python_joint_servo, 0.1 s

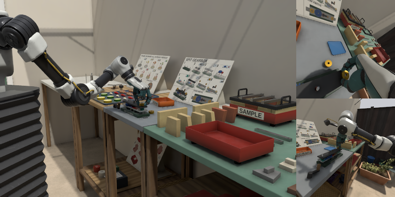R joints 32 13 79 -25 -100 72, 517 -432 71, 1 0 -100, 10 -100 0, 19, tips 11 30 123, 24 62 124, 7 67 125, -10 41 57, -21 40 52. Torso joints 377. Base. Camera -783 -1009 386, 90 38 -20, 38 -92 -1
arm.servo_j([0.562, 0.232, 1.370, -0.439, -1.750, 1.252])
arm.gripper.move(0.019)
arm.move_thumb(0.011, 0.030, 0.123)
arm.move_index(0.024, 0.062, 0.124)
arm.move_middle(0.007, 0.067, 0.125)
arm.move_ring(-0.010, 0.041, 0.057)
arm.move_little(-0.021, 0.040, 0.052)
torso.move(0.377)
base.move(0.000, 0.000, 0.000)

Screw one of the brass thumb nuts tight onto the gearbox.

arm.servo_j([0.559, 0.236, 1.376, -0.436, -1.761, 1.251])
arm.gripper.move(0.005)
arm.move_thumb(0.014, 0.037, 0.121)
arm.move_index(0.024, 0.059, 0.124)
arm.move_middle(0.006, 0.063, 0.124)
